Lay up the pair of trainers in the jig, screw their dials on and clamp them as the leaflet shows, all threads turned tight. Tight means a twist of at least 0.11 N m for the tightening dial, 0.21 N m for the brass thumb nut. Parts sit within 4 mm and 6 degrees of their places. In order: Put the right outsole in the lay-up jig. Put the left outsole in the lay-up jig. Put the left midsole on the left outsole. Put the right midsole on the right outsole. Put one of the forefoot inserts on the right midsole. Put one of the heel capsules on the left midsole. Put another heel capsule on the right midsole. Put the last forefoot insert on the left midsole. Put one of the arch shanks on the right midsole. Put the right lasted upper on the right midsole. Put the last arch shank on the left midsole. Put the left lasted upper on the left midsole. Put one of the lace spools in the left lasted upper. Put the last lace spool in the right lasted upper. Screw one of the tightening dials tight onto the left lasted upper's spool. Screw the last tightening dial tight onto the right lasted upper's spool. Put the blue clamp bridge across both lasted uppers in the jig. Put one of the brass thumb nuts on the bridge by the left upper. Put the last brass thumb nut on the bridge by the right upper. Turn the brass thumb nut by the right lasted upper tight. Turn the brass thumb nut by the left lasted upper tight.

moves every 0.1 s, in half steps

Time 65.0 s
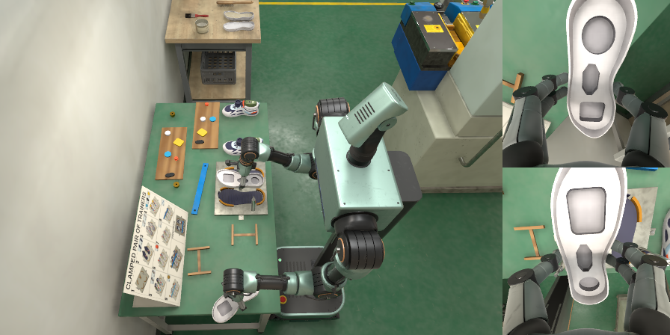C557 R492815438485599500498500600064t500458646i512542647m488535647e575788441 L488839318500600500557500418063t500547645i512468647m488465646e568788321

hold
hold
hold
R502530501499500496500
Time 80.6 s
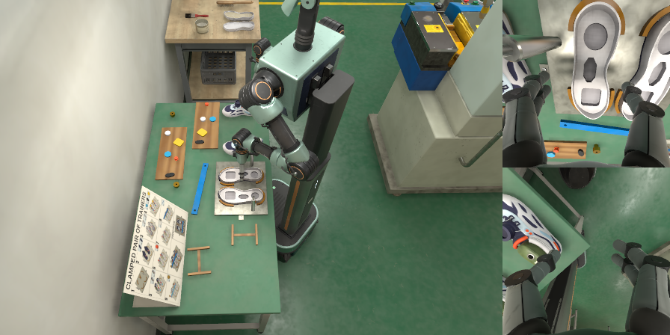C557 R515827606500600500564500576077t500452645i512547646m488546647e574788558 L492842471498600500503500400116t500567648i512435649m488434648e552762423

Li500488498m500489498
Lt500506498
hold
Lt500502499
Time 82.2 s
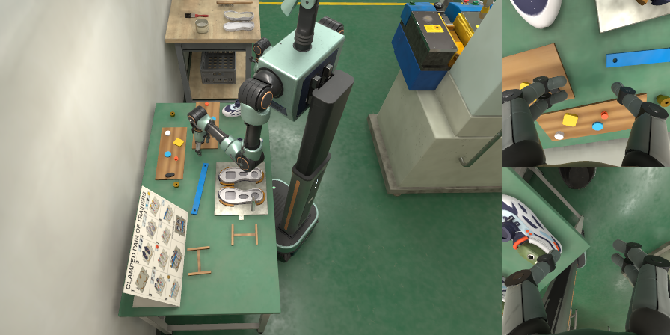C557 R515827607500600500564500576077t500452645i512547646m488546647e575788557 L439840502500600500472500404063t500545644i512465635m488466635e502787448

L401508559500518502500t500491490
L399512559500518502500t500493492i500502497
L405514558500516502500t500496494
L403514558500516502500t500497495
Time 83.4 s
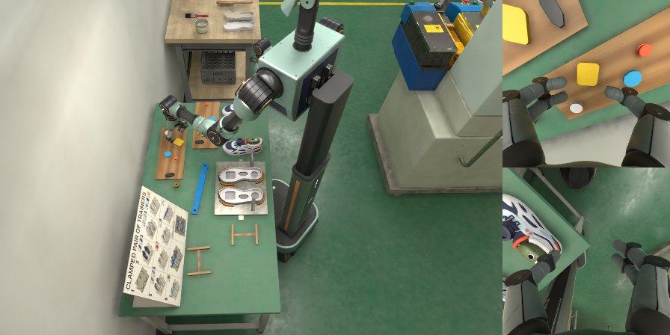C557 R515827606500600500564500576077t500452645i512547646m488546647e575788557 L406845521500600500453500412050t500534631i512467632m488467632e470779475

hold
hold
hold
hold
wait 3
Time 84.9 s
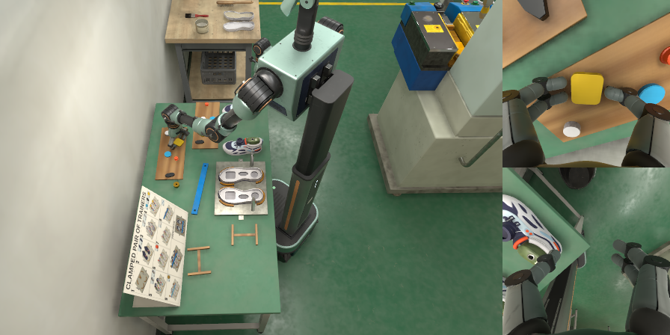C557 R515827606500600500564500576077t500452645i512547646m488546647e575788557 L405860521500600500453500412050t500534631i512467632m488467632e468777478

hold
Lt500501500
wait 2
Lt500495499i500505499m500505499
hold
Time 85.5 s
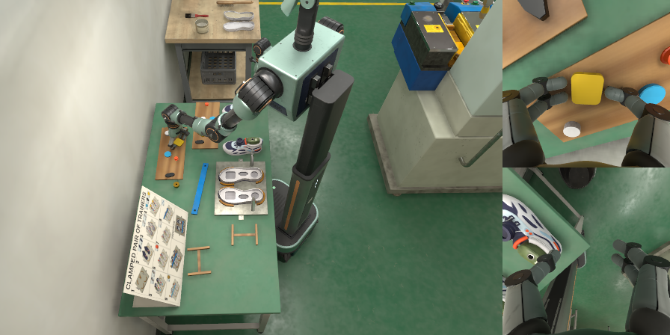C557 R515827606500600500564500576077t500452645i512547646m488546647e575788557 L405860521500600500453500412050t500534631i512467632m488467632e468777478

hold
Li500505500m500505500
Lt500493500i500505500m500505500
Lt500498500i500505500m500502500
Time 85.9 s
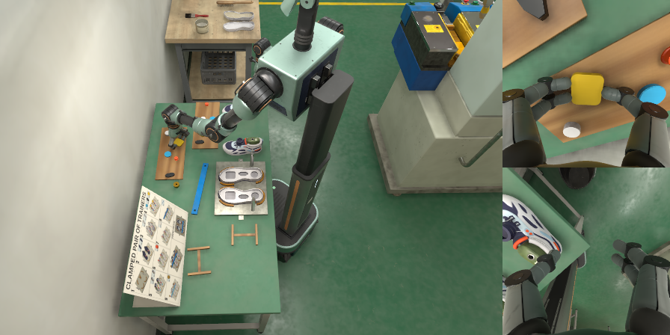C557 R515827606500600500564500576077t500452645i512547646m488546647e575788557 L405860521500600500453500412039t500528630i512473631m488473631e468777478

Lt500498499i500501499m500501499
Lt500497498i500502499m500502499
hold
L502498500
Lm500503499
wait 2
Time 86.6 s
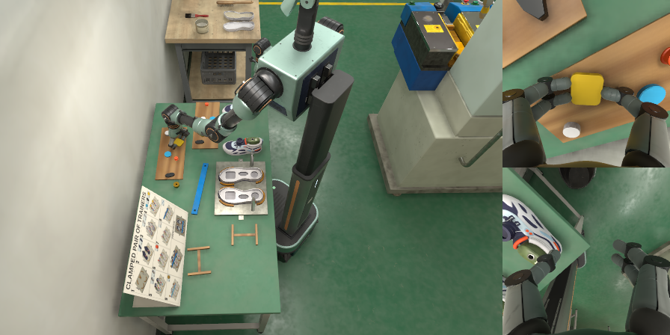C557 R515827606500600500564500576077t500452645i512547646m488546647e575788557 L405860521500600500453500412039t500528630i512473631m488473631e468777478

L518478488500498500500
L537458473500494500500
L568458449500486500500
L591472433500482500500
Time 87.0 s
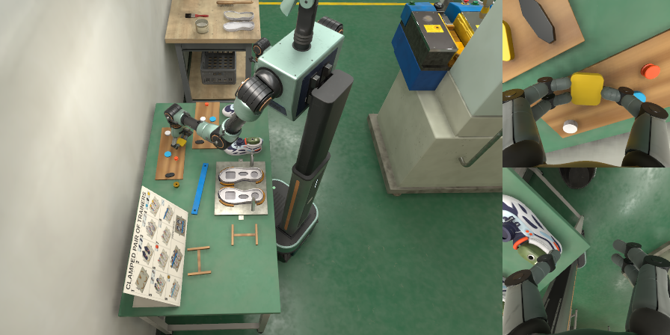C557 R515827607500600500564500576077t500452645i512547646m488546647e575788557 L412854516499600500458500409039t500528630i512473631m488473631e477782469

L603482424500480498500
L603482422500478498500
L603484422500478498500
L601484424500478500500
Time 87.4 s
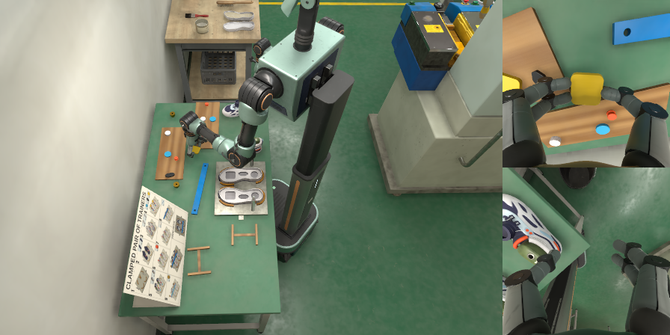C557 R515827606500600500564500576077t500452645i512547646m488546647e575788557 L433850500499600500472500404039t500528630i512473631m488473631e495787450

L605484423500478498500
L605482423500480498500
L603482424500480498500
L601482424500480500500
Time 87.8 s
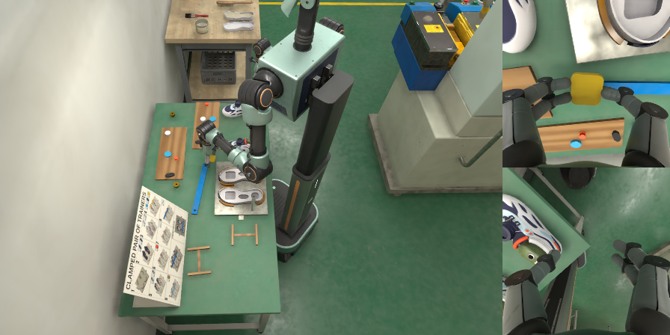C557 R515827606500600500564500576077t500452645i512547646m488546647e575788557 L455847485500600500486500401039t500528630i512473631m488473631e512782430

L601484424500478500500
L598484427500480500500
L582486441500484498500
L560488457500488498500
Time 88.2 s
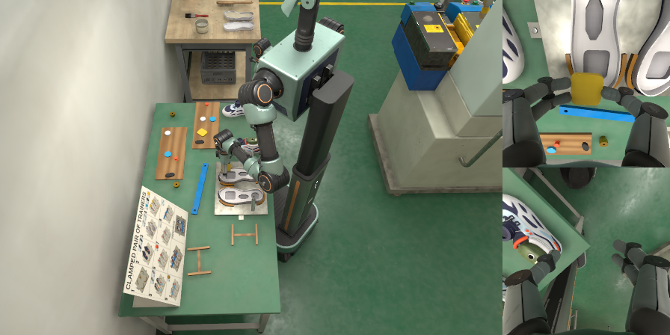C557 R515827606500600500564500576077t500452645i512547646m488546647e574788558 L472844472499600500499500400039t500528630i512473631m488473631e525769412

L533494476
hold
hold
hold
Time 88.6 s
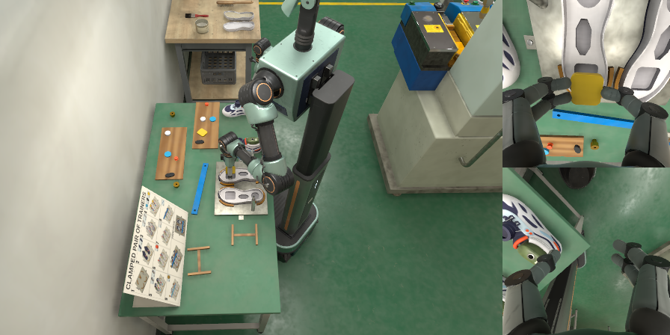C557 R515827606500600500564500576077t500452645i512547646m488546647e574788558 L478843467500600500503500400039t500528630i512473631m488473631e528765408

hold
hold
hold
L502522501
L502542501
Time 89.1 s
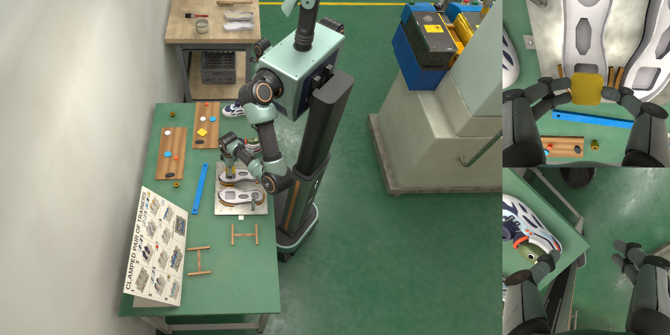C557 R515827606500600500564500576077t500452645i512547646m488546647e574788558 L478845467500600500503500400039t500528630i512473631m488473631e528766409

L502542501
L500530502
L502522500
L502520500
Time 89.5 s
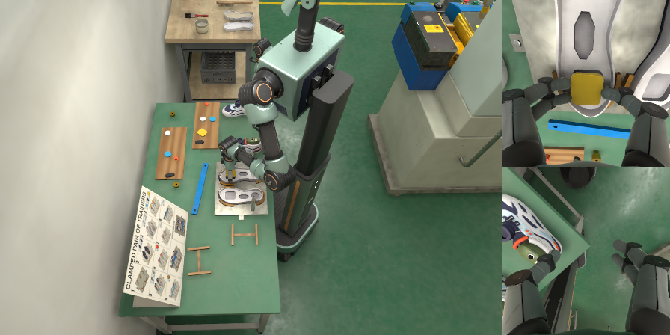C557 R515827606500600500564500576077t500452645i512547646m488546647e574788557 L478852468500600500503500400039t500528630i512473631m488473631e530769413

hold
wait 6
L500500500
hold
hold
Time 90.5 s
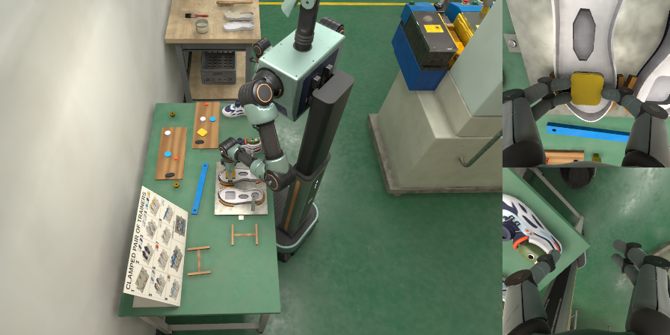C557 R515827606500600500564500576077t500452645i512547646m488546647e574788558 L478854468500600500503500400039t500528630i512473631m488473631e530769414

hold
Lt500499500m500501500
Lt500499500i500501500m500501500
Lt500502500i500498500m500498500
Lt500503500i500497500m500497500
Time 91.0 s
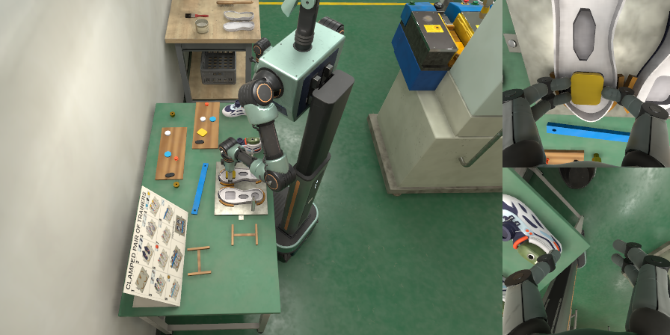C557 R515827606500600500564500576077t500452645i512547646m488546647e574788558 L478854468500600500503500400041t500530630i512472631m488472631e530769414

Li500497500
hold
Lm500498500
hold
L500488500m500498500
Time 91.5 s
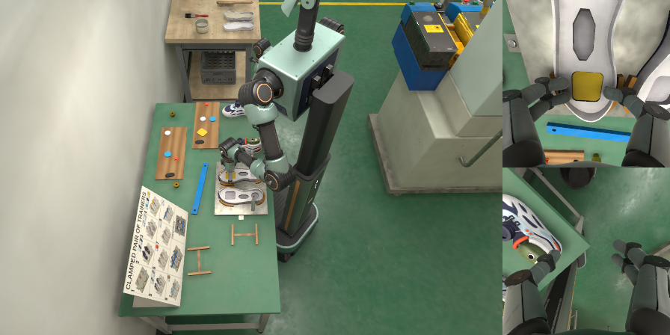C557 R515827606500600500564500576077t500452645i512547646m488546647e574788558 L478854468500600500503500400045t500532630i512470631m488471631e530769414

L500470500m500498500
L502458500
L504458499
L501468498m500501500
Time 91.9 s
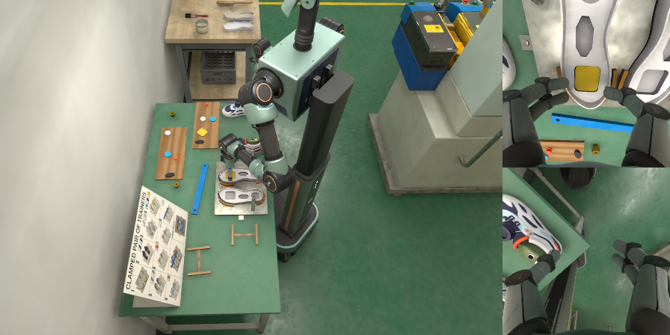C557 R515827606500600500564500576077t500452645i512547646m488546647e574788558 L478846468500600500503500400046t500532630i512470631m488469631e529767411

hold
hold
L502500500
hold
L487498505500498502500
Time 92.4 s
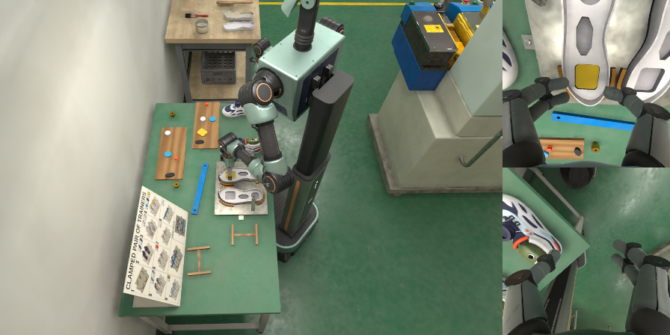C557 R515827606500600500564500576077t500452645i512547646m488546647e574788558 L478845468500600500503500400045t500532630i512470631m488470631e528766410

L461498516500496502500
L429500529500494500500
L403500540502492500500
L391500543502490500500
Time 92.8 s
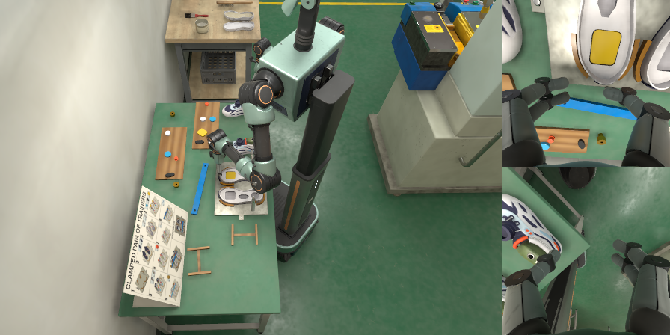C557 R515827606500600500564500576077t500452645i512547646m488546647e575788557 L462845474500600501508501400045t500532630i512470631m488470631e516773414

L384498547500490500500
L388498546500490500500
L390498545500490500500
L389498543500490500500
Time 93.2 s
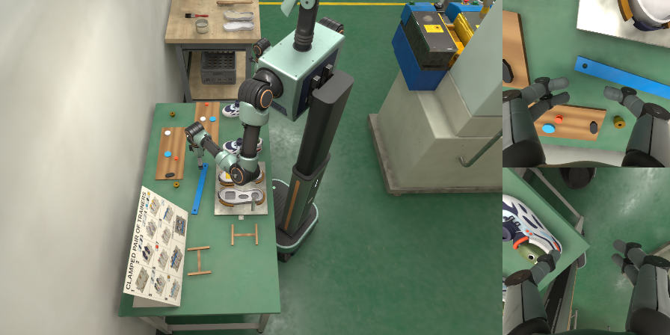C557 R515827606500600500564500576077t500452645i512547646m488546647e574788557 L440846482500600500515500401045t500532630i512470631m488470631e497780427

L391498545500490502500
L390498545500490502500
L390498545500490502500
L391496543500490502500
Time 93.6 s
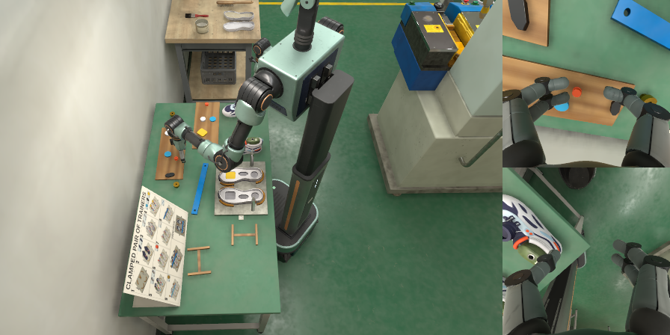C557 R515827606500600500564500576077t500452645i512547646m488546647e575788557 L414846493500600501523501403045t500532630i512470631m488470631e480782443

L391496545500490502500
L403496540499490502500
L425498530499494502500
L453498519500496502500
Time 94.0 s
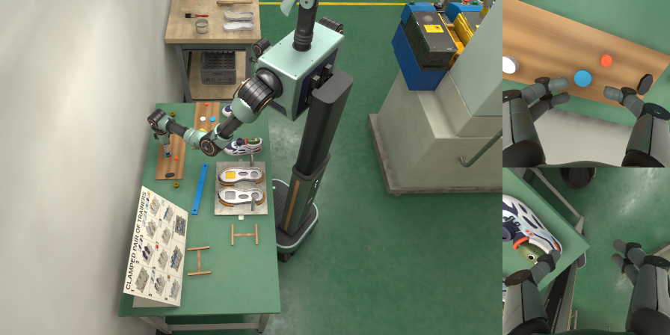C557 R515827607500600500564500576077t500452645i512547646m488546647e575788557 L395846501500600500528500404045t500532630i512470631m488470631e464777460

L481496507
hold
hold
hold
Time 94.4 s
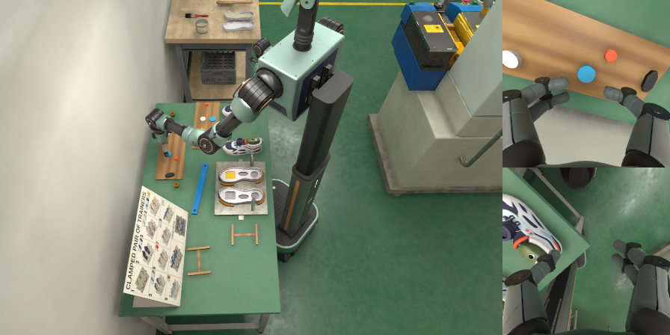C557 R515827606500600500564500576077t500452645i512547646m488546647e575788557 L393845501500600501529501404045t500532630i512470631m488470631e462776461

hold
hold
L502520500
L502542500498500499500
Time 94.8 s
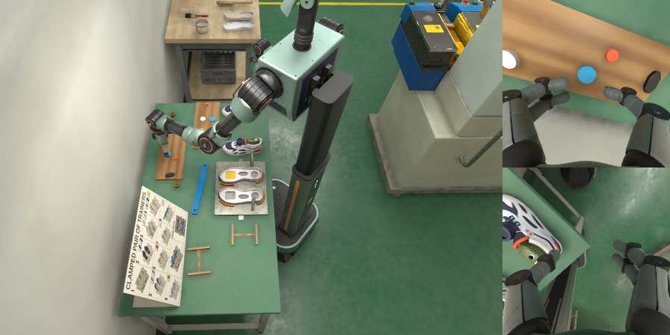C557 R515827606500600500564500576077t500452645i512547646m488546647e575788557 L393848501500600500529500404045t500532630i512470631m488470631e462776462

L504558499
L502556501
L504546501
L502528500
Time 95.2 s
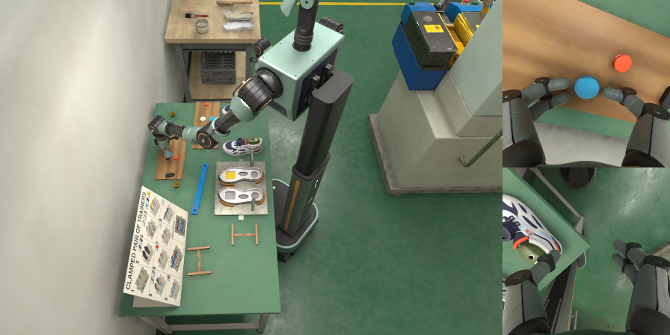C557 R515827606500600500564500576077t500452645i512547646m488546647e575788557 L393859501501600499529499404045t500532630i512470631m488470631e461774467

L502512500
hold
Lt500500499
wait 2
Lt500494500i500504500m500504500
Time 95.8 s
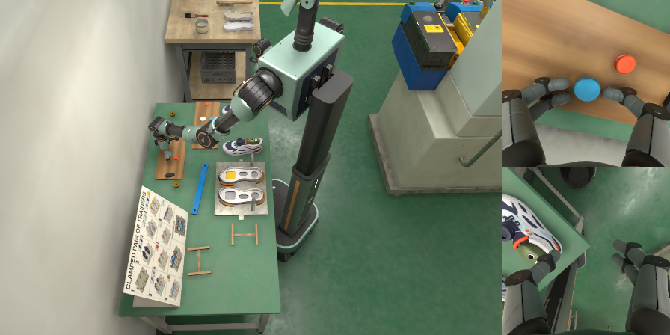C557 R515827606500600500564500576077t500452645i512547646m488546647e575788557 L393860501500600500529500404045t500532629i512470630m488470630e460774468

Li500505500m500505500
Lt500494500
Li500505500m500505500
L503498497t500498500i500505500m500505500
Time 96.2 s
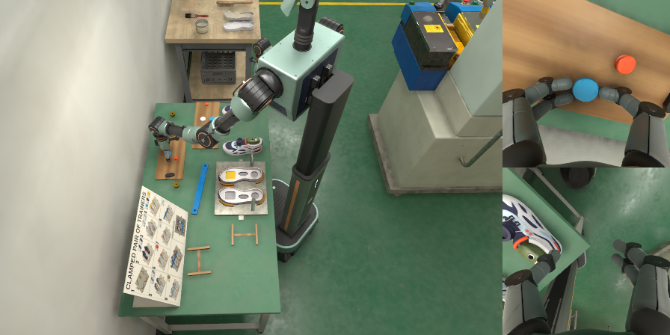C557 R515827606500600500564500576077t500452645i512547646m488546647e575788557 L393860501500600500529499404034t500526629i512475630m488475630e460774468

Lt500498500i500505500m500505500
Lt500498500i500505500m500505500
Lt500501500i500501500m500501500
Lt500499499i500501499m500501499
hold
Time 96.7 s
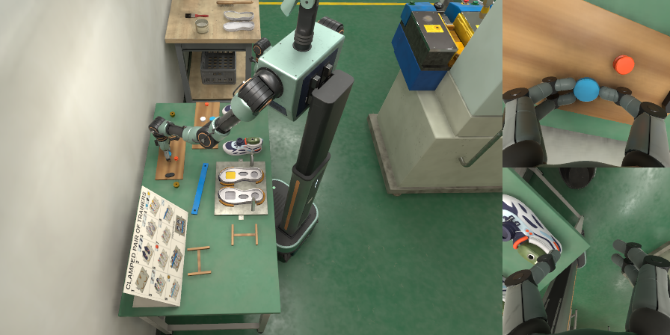C557 R515827606500600500564500576077t500452645i512547646m488546647e575788557 L394860501500600499529499404030t500525629i512478630m488478630e460774468

Lt500496498i500502499m500502499
Lt500497499
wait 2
Rt500499500i500501500m500502500
Rt500492502i500508502m500508502
Rt500485503i500518502m500517502 L502498500
Rt500476500i500522500m500519500
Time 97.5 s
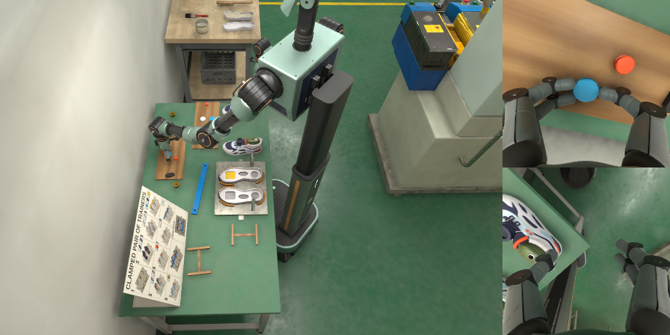C557 R515827606500600500564500576093t500445647i512555648m488555648e575788557 L393860501500600499529499404030t500525629i512478630m488478630e460774468

Rt500483499i500517499m500519498
Rt500489498i500511498
Rt500495499i500506499
hold
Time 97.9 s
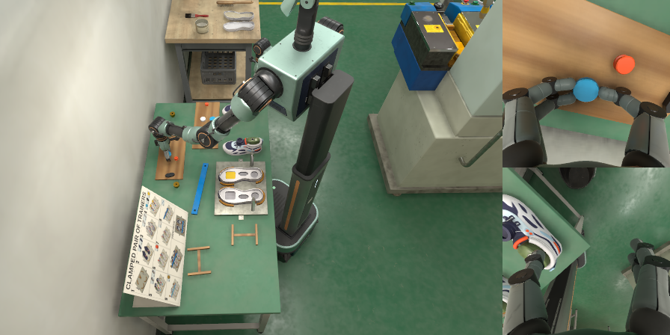C557 R515827606500600500564500576126t500427646i512573647m488573647e575788557 L393860501500600499529499404030t500525629i512478630m488478630e460774468

hold
R483500525500482500500t500509500i500491500m500491500 L508472498
R464502554500464500500t500512500i500488500m500488500 L515444494
R445502581500446500500i500489500m500489500 L528420489
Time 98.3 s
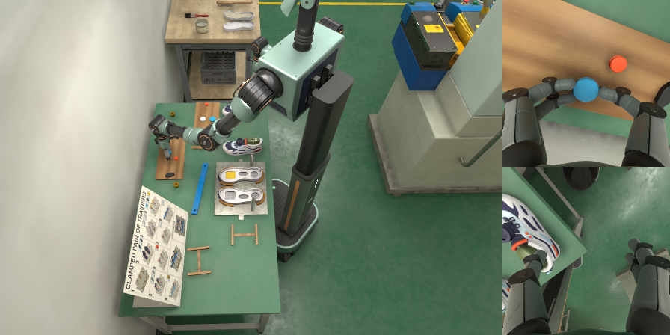C557 R511827611501600500555500584116t500433647i512566647m488566647e571787563 L395855501500600500529499404030t500525629i512478630m488478630e463776464

R441504588500440500500t500508499i500490499m500489499 L542414486
R447502581500446502500t500506500i500489500m500489500 L544424487
R462502556500460502500t500506500i500489500m500489500 L535446490
R480500529500476502500t500506500i500488500m500488500 L521468493
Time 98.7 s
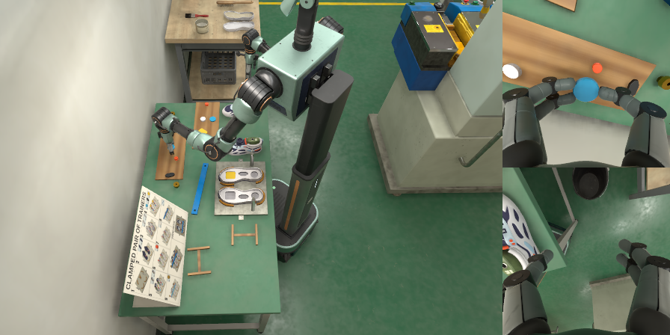C557 R500828628501600499520500598094t500442646i512553647m488553647e560781577 L402840499500600499529500404030t500525629i512478630m488478630e469779454

R494498510t500507499i500489497m500488495
Rt500507499i500489493m500488491
Rt500508500i500488487m500487485
Rt500509497i500488486m500490488
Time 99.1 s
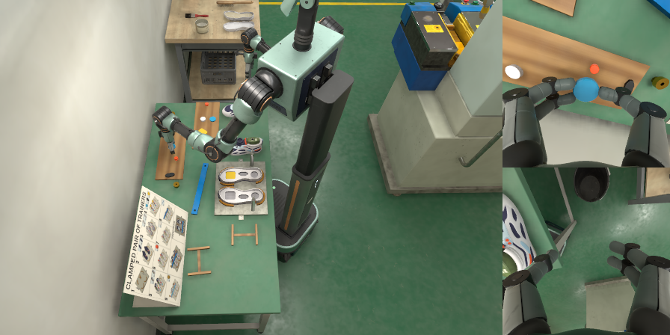C557 R499828629500600500516500599070t500450645i512538640m488536638e559781578 L403839498500600499529499404030t500525629i512478630m488478630e469779453

Rt500509494i500496493m500496493
Rt500509491i500497496m500498498
Rt500511487 B499499506
Rt500509495m500499499 B496498517
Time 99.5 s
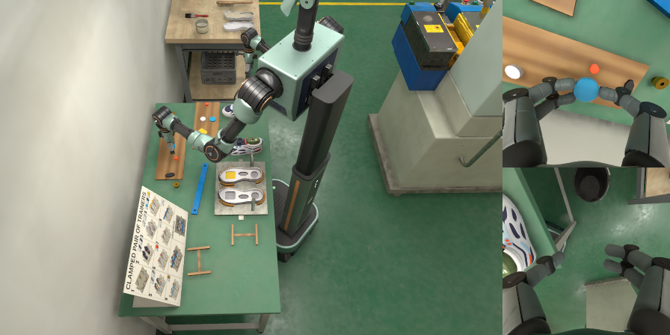C557 R499828629500600500516500599052t500463637i512532632m488531631e559781578 L403839498500600499529499404030t500525629i512478630m488478630e469779453

Rt500503502i500497498m500496498 B493496531
Rt500498502i500499499m500500499 B491494542
R505496497t500501495 B489493553
Rt500501495m500501500 L503496497 B486491563
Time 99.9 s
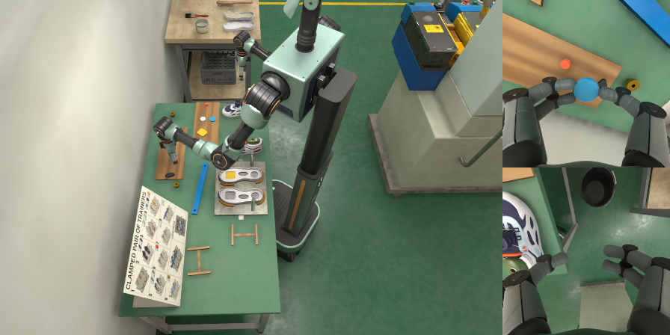C557 R488828620500600500504500600047t500466635i512530630m488530630e554781577 L408839479500600499540499408030t500525629i512478630m488478630e479779443

Rt500502498i500498500m500498500 B485490570
Rt500501499i500500501m500500501 B484489576
Ri500499500m500499500 B483489581
Rt500501498i500501501m500501501 B483489581
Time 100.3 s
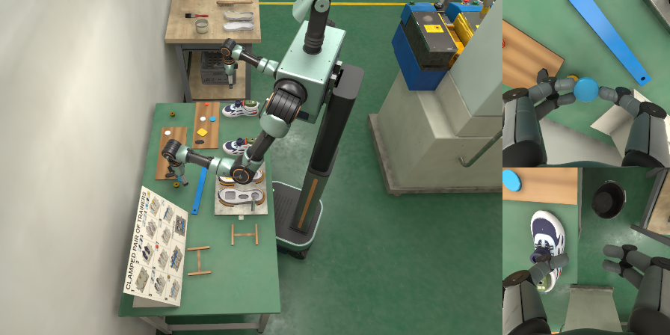C557 R470828602500600500483500599044t500468631i512529631m488529630e544781574 L423839447501600500559499419030t500525629i512478630m488478630e500779427

Ri500501500 B483489580
Rt500500499 B484489576
Rm500501500 B485490569
B487492562
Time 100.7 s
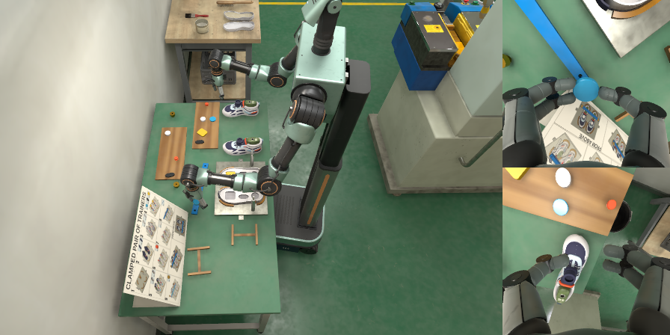C557 R457828580500600500462500592045t500468630i512530631m488530631e535781569 L445839418500600500575500434030t500525629i512478630m488478630e524779415

B488493555
B491494543
B493496531
B496498518
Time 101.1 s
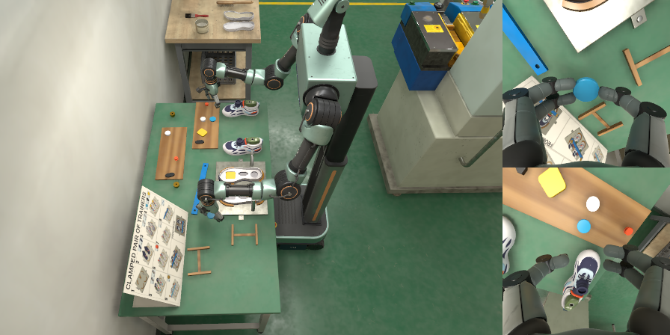C557 R451828566500600500450500586045t500468630i512530631m488531631e530781565 L461839403501600500583500445030t500525629i512478630m488478630e540779411

hold
hold
hold
hold
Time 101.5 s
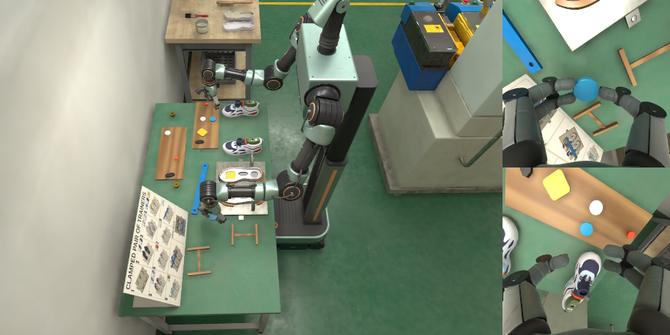C557 R451828564500600500449500586045t500468630i512530631m488531631e530781564 L462839402501600500584499446030t500525629i512478630m488478630e541779411

hold
hold
R502520500
R498548499
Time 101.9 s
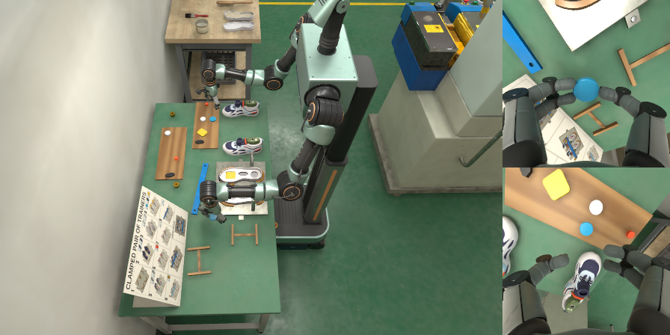C557 R451830564500600500449500586045t500468630i512530631m488531631e530781564 L462839402501600500584499445030t500525629i512478630m488478630e541779411

R495572497
R493580498500498500500
R495568497
R497548497
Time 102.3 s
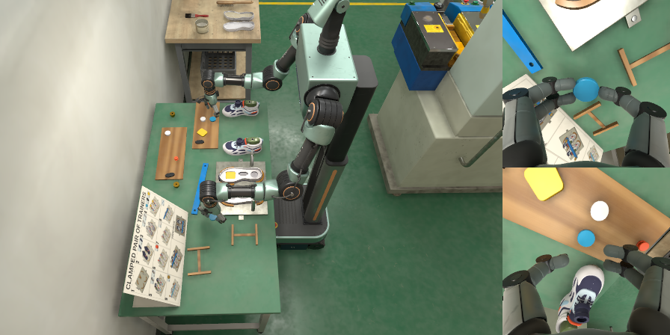C557 R449845564501600500448500586045t500468630i512530631m488531631e529780563 L462839402501600500584499445030t500525629i512478630m488478630e541779411

R501526498
hold
R502498501
hold
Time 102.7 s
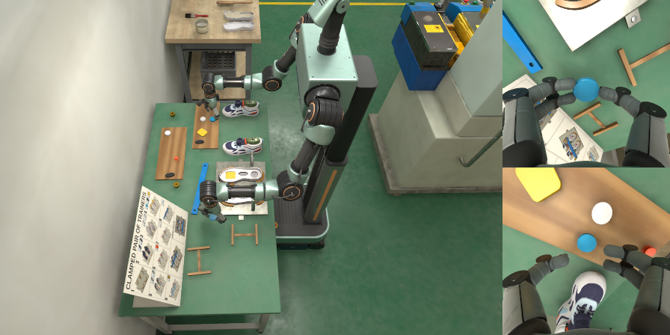C557 R449849564501600500448500585045t500468630i512530631m488531631e528780563 L462839403501600500584499445030t500525629i512478630m488478630e541779411

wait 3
R502498501
hold
hold
R500528500500500502500
R498556500
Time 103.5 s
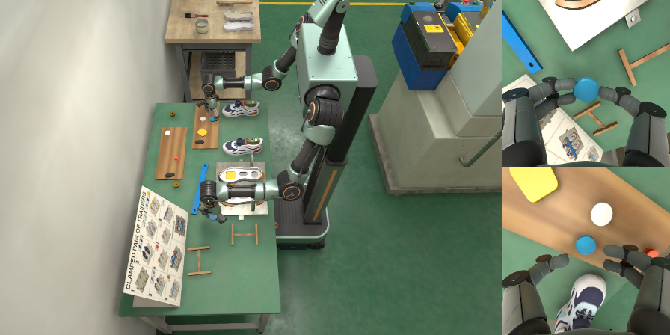C557 R449853564500600500448500586045t500468630i512530631m488531631e528780562 L462839402501600500584499445030t500525629i512478630m488478630e541779411

R500558500
R498540500
R502522500
hold
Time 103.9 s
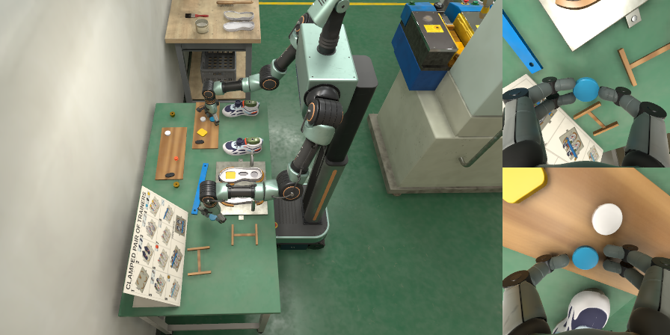C557 R448860564500600500448500585045t500468630i512530630m488531630e525779562 L462839402501600500584499445030t500525629i512478630m488478630e541779411

hold
hold
hold
Rt500506500i500496500m500496500
Ri500495500m500495500
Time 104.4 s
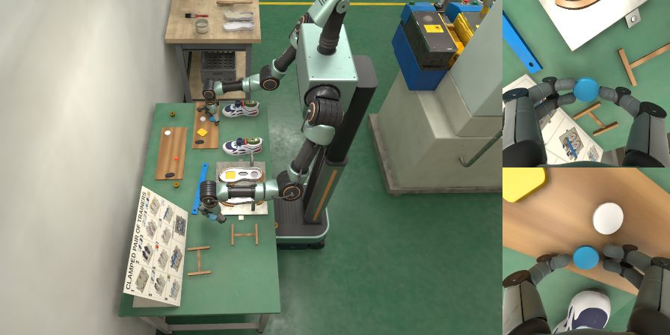C557 R449860563500600500448500585041t500471630i512529630m488529630e525779562 L462839402501600500584499445030t500525629i512478630m488478630e541779411

Rt500506500
Ri500495500m500495500
Rt500502500i500495500m500495500
Rt500502500i500495500m500495500
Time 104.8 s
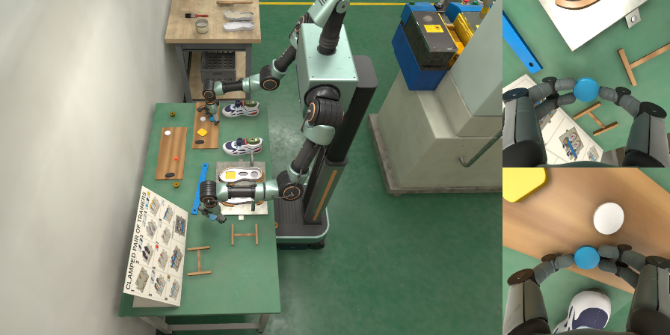C557 R449860563500600500448500585031t500475630i512523630m488523630e525779562 L462839402501600500584499445030t500525629i512478630m488478630e541779411

Rt500502500i500495500m500495500
Rt500498500i500499500m500499500
Rt500501499i500499499m500499499
hold
Rt500504499i500498499m500498499
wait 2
R502480501 L516500525500492500500
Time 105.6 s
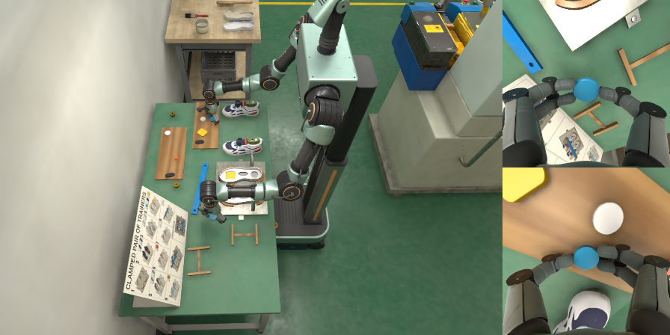C557 R449860564500600500448500585029t500475629i512522630m488522630e525779562 L462839402501600500584499445030t500525629i512478630m488478630e541779411

R502464501t500502499 L533502552500484500500
R502468501 L551504576500476500500
L566504585500470498500
L576504587499468496500
